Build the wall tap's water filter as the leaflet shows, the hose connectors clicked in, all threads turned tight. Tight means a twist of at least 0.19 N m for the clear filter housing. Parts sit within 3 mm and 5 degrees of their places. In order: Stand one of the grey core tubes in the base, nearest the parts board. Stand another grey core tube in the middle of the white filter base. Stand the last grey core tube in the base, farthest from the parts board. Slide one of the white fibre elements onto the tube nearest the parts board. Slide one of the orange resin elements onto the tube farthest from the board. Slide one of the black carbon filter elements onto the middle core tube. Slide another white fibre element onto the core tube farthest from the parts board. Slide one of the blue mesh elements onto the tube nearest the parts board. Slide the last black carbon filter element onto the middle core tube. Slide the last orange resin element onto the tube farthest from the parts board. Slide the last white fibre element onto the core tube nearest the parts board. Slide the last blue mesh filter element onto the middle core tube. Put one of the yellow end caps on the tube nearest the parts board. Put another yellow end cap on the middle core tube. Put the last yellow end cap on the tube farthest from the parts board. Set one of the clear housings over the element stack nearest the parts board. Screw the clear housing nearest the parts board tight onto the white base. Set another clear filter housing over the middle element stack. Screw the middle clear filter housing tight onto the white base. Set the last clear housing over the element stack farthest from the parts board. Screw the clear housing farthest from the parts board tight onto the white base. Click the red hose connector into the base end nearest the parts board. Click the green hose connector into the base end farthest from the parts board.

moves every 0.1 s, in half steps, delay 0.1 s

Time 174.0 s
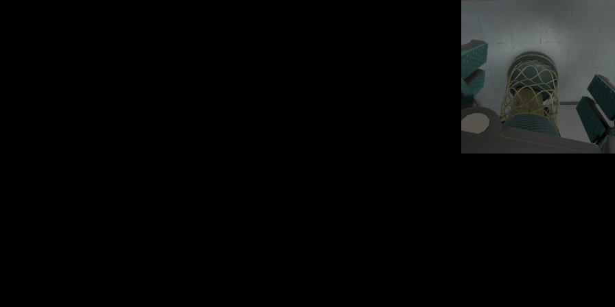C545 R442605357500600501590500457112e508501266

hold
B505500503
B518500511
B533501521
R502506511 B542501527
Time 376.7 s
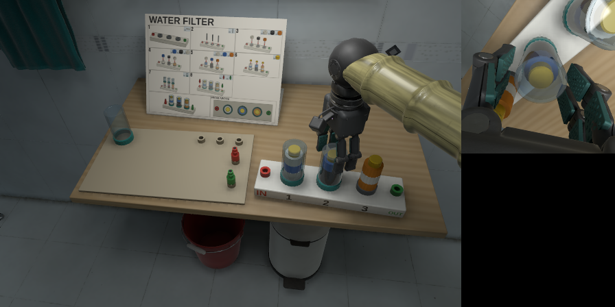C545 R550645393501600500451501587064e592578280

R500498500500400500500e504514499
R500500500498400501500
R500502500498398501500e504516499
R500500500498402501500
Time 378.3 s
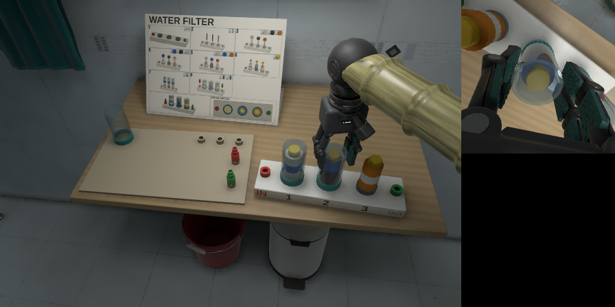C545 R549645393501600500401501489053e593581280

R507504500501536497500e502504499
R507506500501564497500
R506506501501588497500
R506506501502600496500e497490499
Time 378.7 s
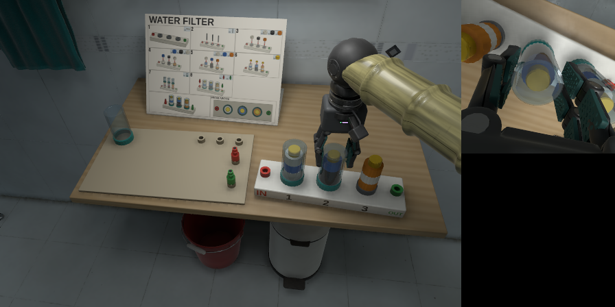C545 R549645394500600500403500524053e593580281

R507504500502600496500
R507504500501602497500e497490499
R507504500501602497500
R507504500501602497500e497488499
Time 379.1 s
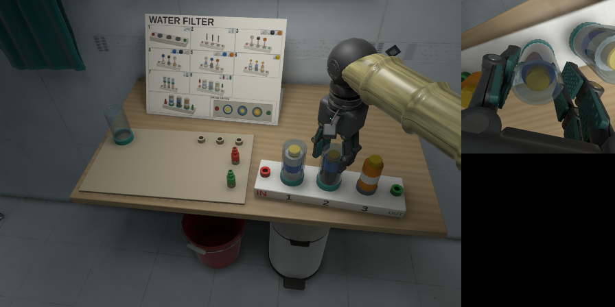C545 R549645394500600500446500584053e592577281

R507504500501602497500
R506504498499600496500e496488501
R506504498499602496500
R506504498501602497500e496486501
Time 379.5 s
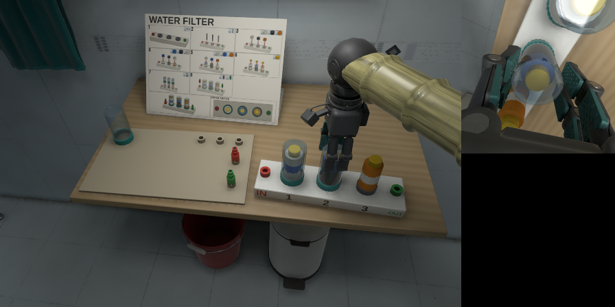C545 R549645394500600500510500600053e592576281

R506504498501602497500
R506504498499602496500e496484501
R505504497499602496500
R503504498499600496500e494484499
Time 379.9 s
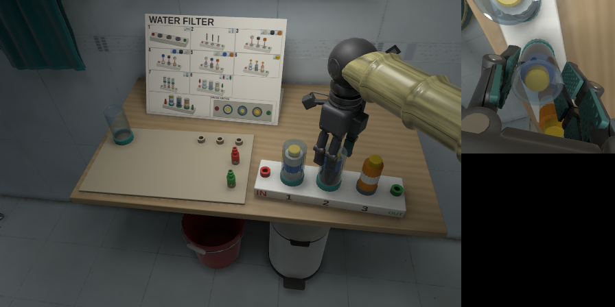C545 R549645394500600500582500557053e590571281

R503504498499600496500
R503504498499604496500e493482500
R502504496499604496500
R502502496499604496500e491478504
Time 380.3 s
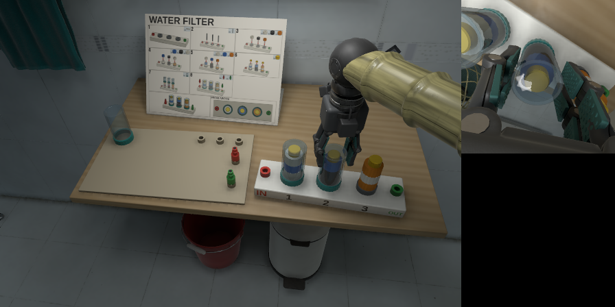C545 R550645394499600500599501484053e589568281

R501502497499604496500
R501502497499606496500e489476505
R501502497498606494500e488478508
R499502498498606497500
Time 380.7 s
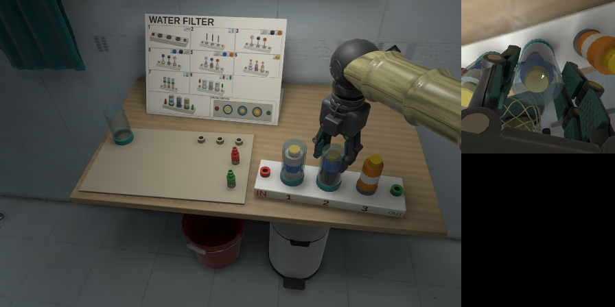C545 R550645394500600501558501418053e587563280

R499502498498604497500e485474510
R499502498496592498500
R498502501497554499500
hold
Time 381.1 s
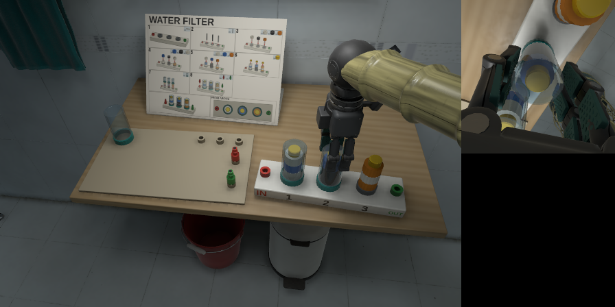C545 R550645394501600500493500400053e585558282

hold
R503502501500506500513
hold
hold
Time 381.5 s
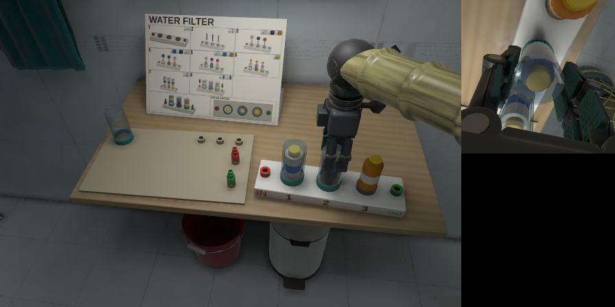C545 R550646394501600500489500401065e585559282

R497498499
R496498501500500500507
R496482501500498500500
R494460502500494500500e497490495
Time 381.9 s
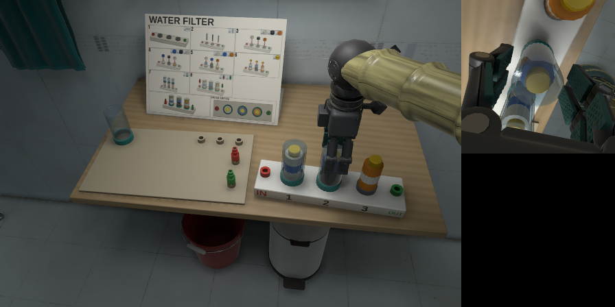C545 R550645394501600500489500401072e584558281

R477440508500486500500e489482502
R455432515500478500500e481474515
R433444525499474498500e473472532
R414464532499470498500e468478547
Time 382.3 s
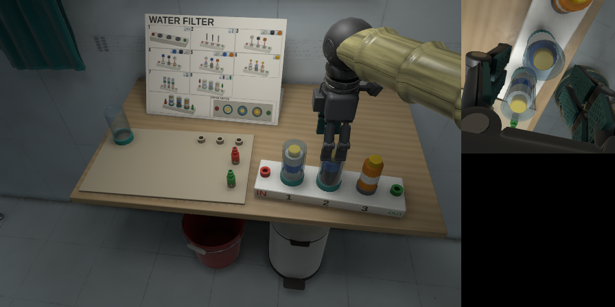C545 R543633396501600500501500400072e581553285

R404486536500468500500e466484558
R403500534500468500500e464488562
R403504534500468500500e462492563
R401504536501468502500e460498564
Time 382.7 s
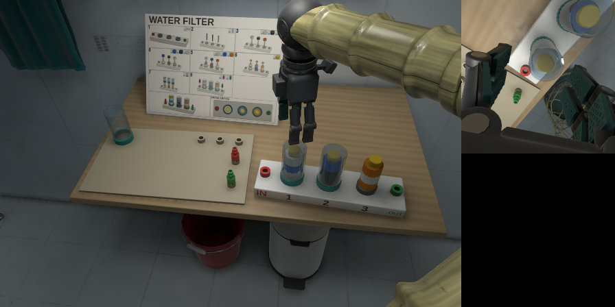C545 R522630403502600500525499403072e572550298

R400506537501468502500e456498564
R400506537501468502500e454500566
R401506536500468500500e452502565
R403506534500468500500e450502563
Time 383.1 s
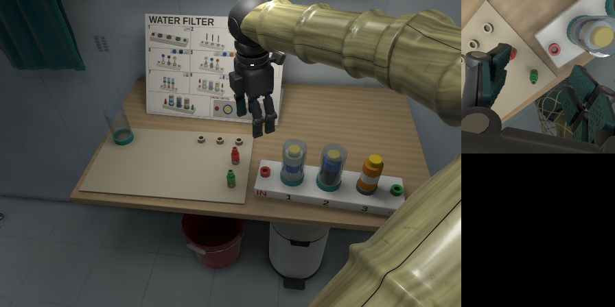C545 R500632411502600500548499412072e562549313

R401506536501470502500e448504563
R401504536501470502500e447506561
R401506536500468500500e442510561
R403506534500468500500e441512560
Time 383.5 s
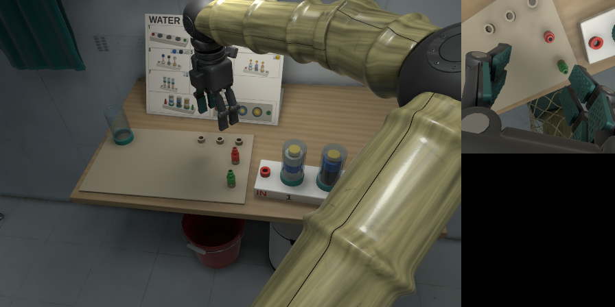C545 R478633419501600500568499426072e549551327

R401506536501468502500e438514559
R403506534501468502500e436514556
R403506534501468502500e433516555
R401506536500470500500e430518553
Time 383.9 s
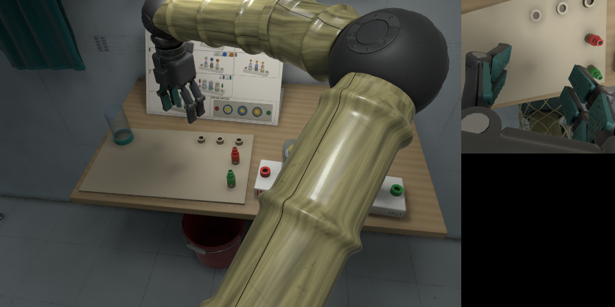C545 R459634425501600500582499443072e538553337

R401506536500470500500e427522552
R401506536501468502500e425522549
R403506534501468502500e424522545
R403506534501468502500e420526545
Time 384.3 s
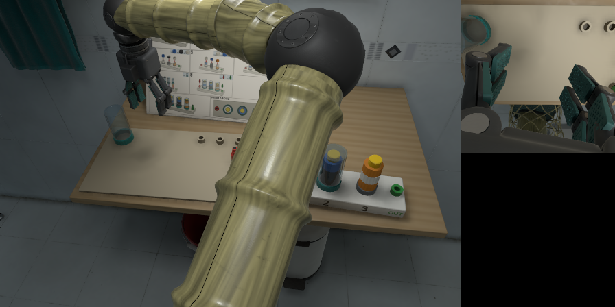C545 R434636434501600500595499467072e517559351

R406510535502470499500e419528541
R412512533502472499500e420528535
R426518526501476502500e435528528
R445524519501480502500e452526522
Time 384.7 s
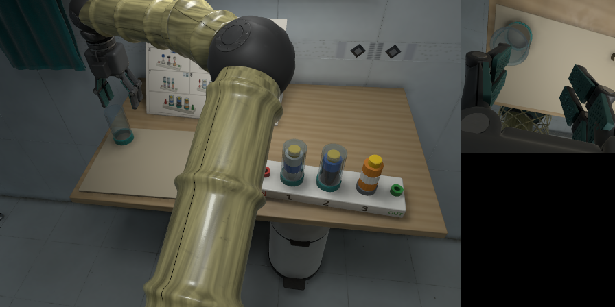C545 R416638440502600500599498487072e503564358

R470518510501488502500
R491508504
hold
hold
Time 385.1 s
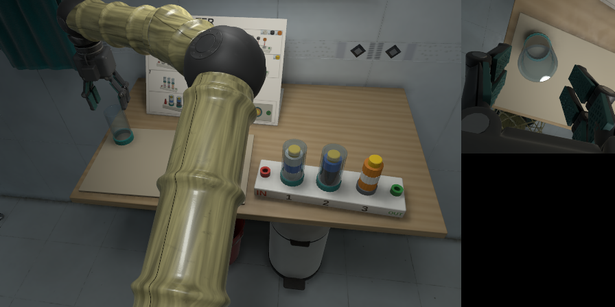C545 R408641443501600500600499497072e496568361

hold
hold
hold
R502500499
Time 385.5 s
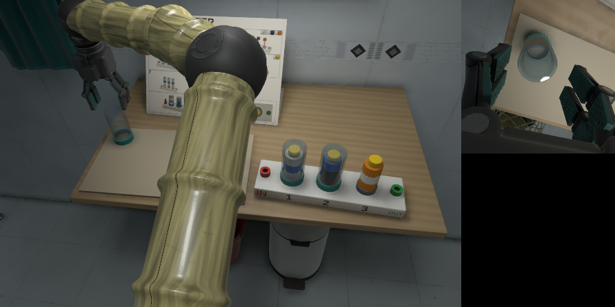C545 R408641443500600501600500497072e496568361

R502500499
hold
hold
R498518501
R497540502
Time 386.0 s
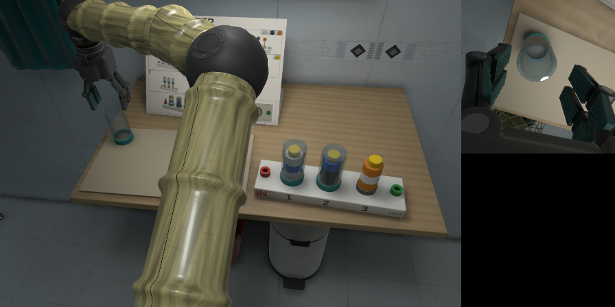C545 R409642443500600501600500497072e496568361

R496548501e498524508
R498542501e503526508
R500530500
R500516500
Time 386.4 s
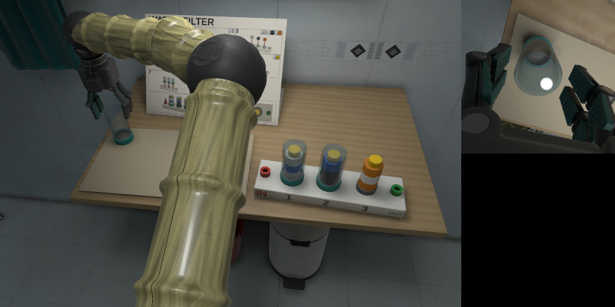C545 R408651443500600500600500497072e496573362

R499508498
hold
hold
R500498500500500500478
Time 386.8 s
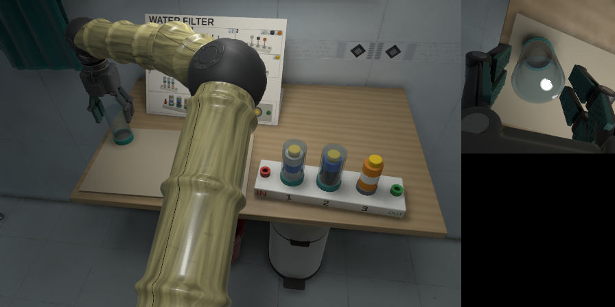C545 R408653443500600501600500497072e496573362

hold
hold
hold
R502498499
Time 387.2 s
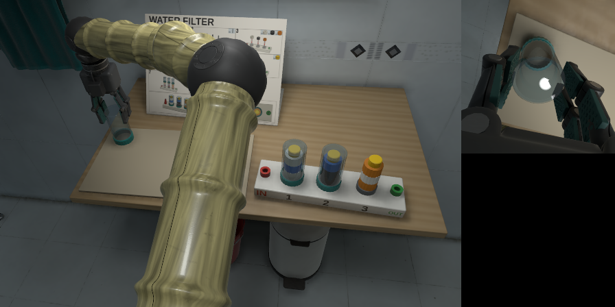C545 R408653443500600500600500497053e496573362

R516484495500500500497
R533470488
R560462478500498500500e559472476
R580464472500496500500e577472469
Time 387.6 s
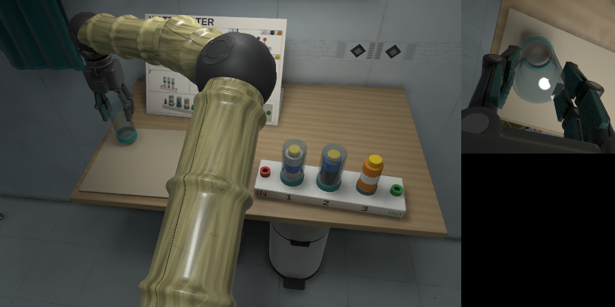C545 R416648441501600501600499498053e504569359

R592466469500496500500e588474462
R595466467500494500500e590476458
R597468466e588478455
R600468466499496498500e584480453
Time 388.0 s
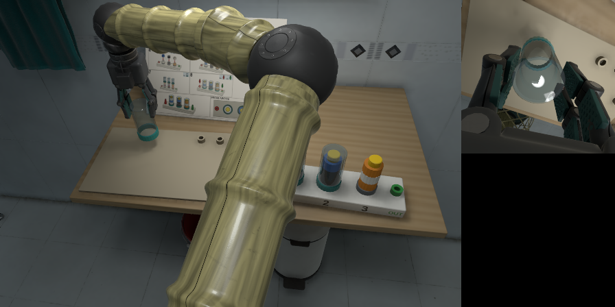C545 R436640434500600501600500501053e523563350

R598470467499496498500e580484450
R598470467498494501500e579486449
R598468467e577486445
R599468464499496498500e573488443
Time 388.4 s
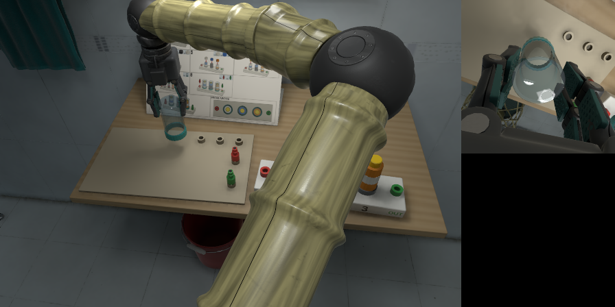C545 R458634427500600501600500504053e541560339

R597470466499496498500e569492441
R598468467499496498500e566494440
R598468467499496498500e563494440
R598468467499496498500e561496436
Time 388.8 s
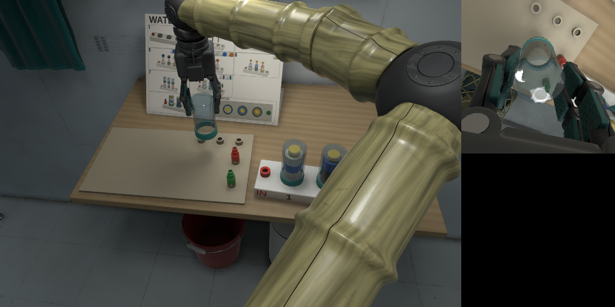C545 R480627420501600501600499508053e556558325

R595470467498494501500e557498437
R597470466e556500435
R597468466499496498500e551502436
R597470466499496498500e548504438
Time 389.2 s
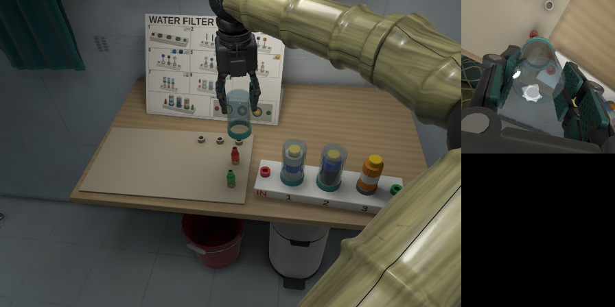C545 R499621413500600501599500511053e566558314

R595468467499496498500e545504437
R595468467499496498500e541504438
R595468467500496500500e538506437
R596468468500496500500e535508439
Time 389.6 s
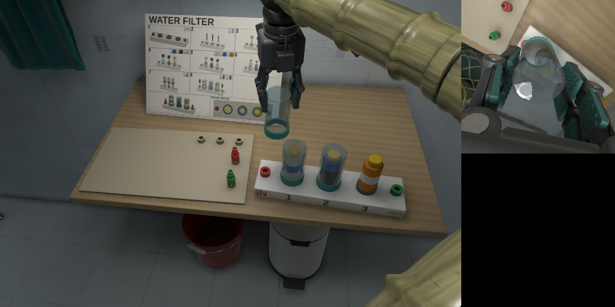C545 R523613405500600501599500514053e579560296

R595468467499496498500e532510443
R595470467499496498500e529508445
R595470467499494498500e526508448
R597472466e524510449
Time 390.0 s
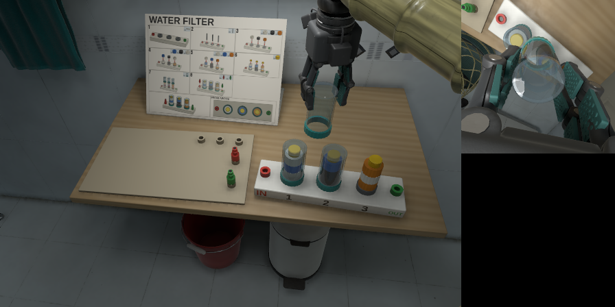C545 R545606398500600501598500518053e586562284

R597480466500496500500e524514449
R594494468500496500500e523518454
R582524473499496498500e523528461
R562550478499496498500
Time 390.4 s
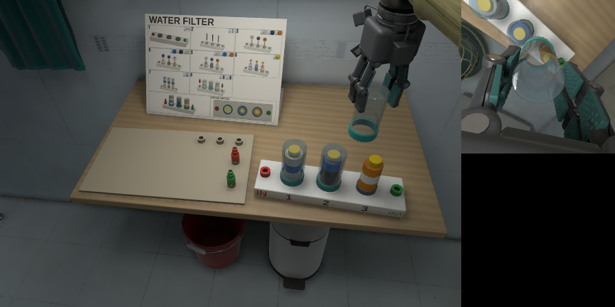C545 R566606391500600501598500521053e591567273

R537560488
R514554496
R501532497
hold
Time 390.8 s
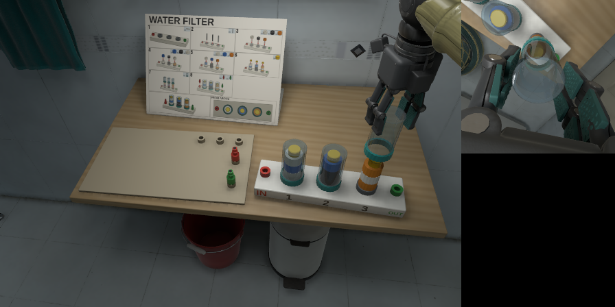C545 R571617390500600501597500522053e594571270

R497496499500498500500
hold
hold
hold
hold
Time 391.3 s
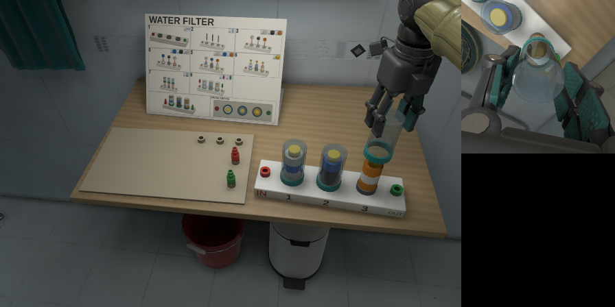C545 R571617389500600501597500523053e593571270

R497498502
hold
R496498501
hold
hold
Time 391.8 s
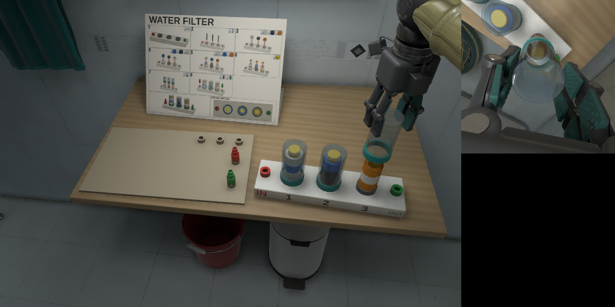C545 R571617390500600501597500523053e593571270

hold
R499514498499500498500
R499532498498500497500e504514502
R497552499e507522503
R498566501e507524500
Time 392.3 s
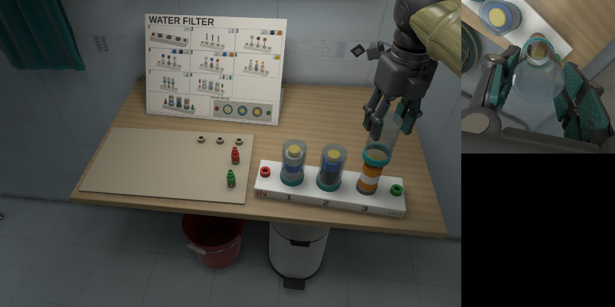C545 R571622390502600500597498523053e594574271

R499570498e508524497
R499566498e507526500
R497550499
R497536499
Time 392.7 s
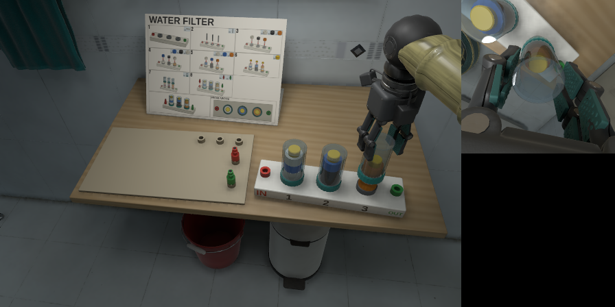C545 R571637390502600500597499523053e595579271

R500522500
R500516500
R498512501
R497510499
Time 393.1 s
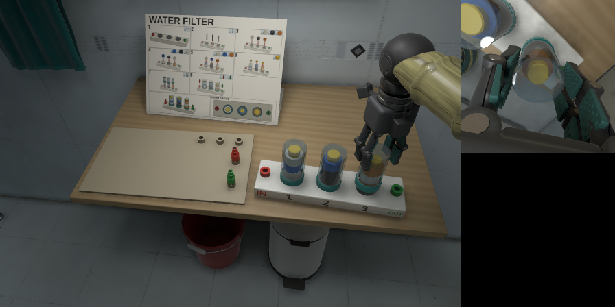C545 R571642390502600500597499523053e596580271

hold
hold
hold
R498500501500516500500
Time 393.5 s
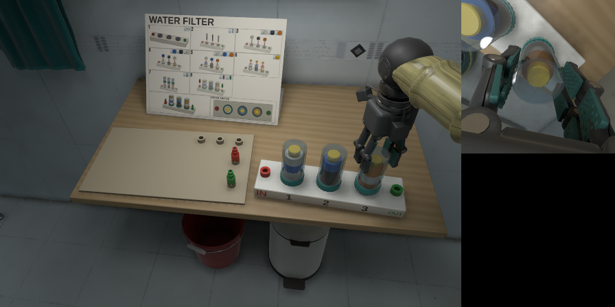C545 R571643389502600500597499523052e596580271

R498500501502536499500
R498502501502562499500e500498500
R500502500502586499500
R500502500502598499500e499494498
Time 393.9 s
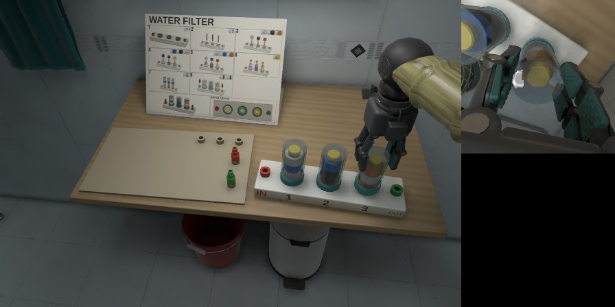C545 R571643389501600500599499487052e596579271

R500500500502600499500
R501500502501600497500e497490499
R501500502502598496500
R500500500502600496500e497490499
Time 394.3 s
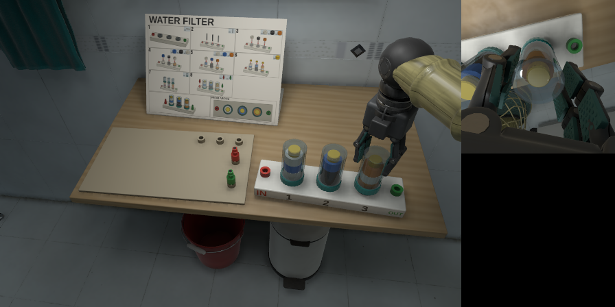C545 R571643389501600500563499422052e595576271

R500500500501602497500
R500500500502600499500e496488501
R500500500503598498500
R500500500502600496500e496486501
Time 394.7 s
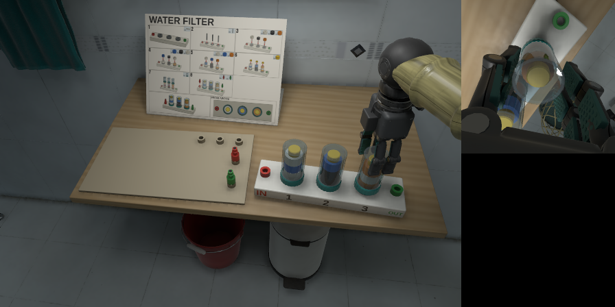C545 R571644389501600500491500400052e594574271

R500500500501600497500
R500500500502600499500e497490499
R499500498503592498500
R499500498503558498500
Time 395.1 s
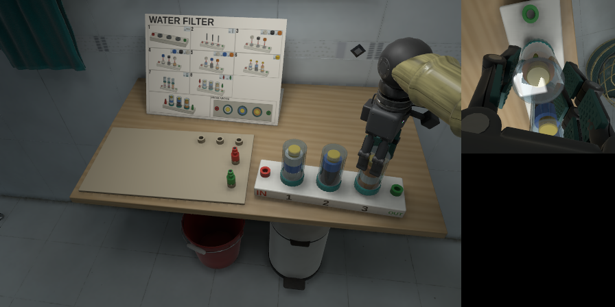C545 R571644390501600499425500434052e593571271

hold
hold
hold
R499500498499500498512
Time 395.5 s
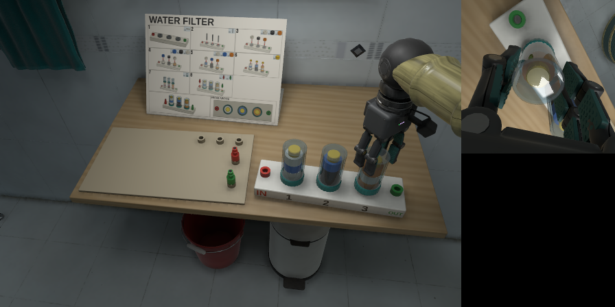C545 R571644389501600500415501447052e593570271

hold
hold
hold
R498498501500476500500e503508498
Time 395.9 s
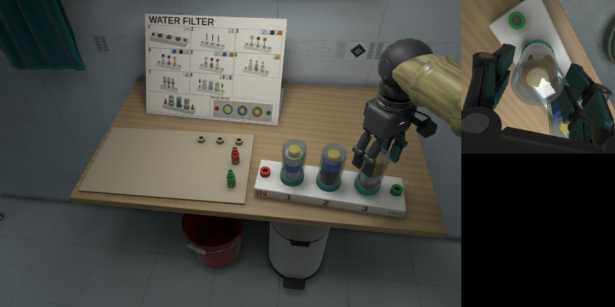C545 R571644389502600500415501447064e593570271

R498498501500434500500
R500500500500406500500e506516498
R500498500498398501500
R500500500498398501500e504516499
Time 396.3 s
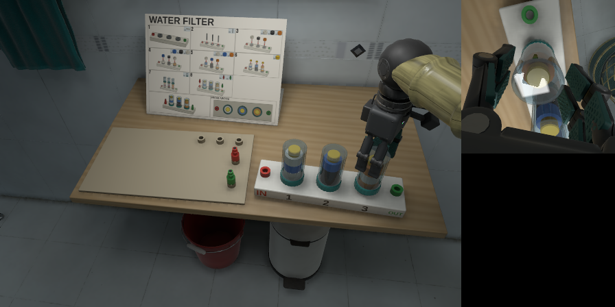C545 R571644389502600500453501412064e594573271

R497498502498398501500
R498498501498398501500e504514502
R498496501498400501500
R499500498497398499500e504514499
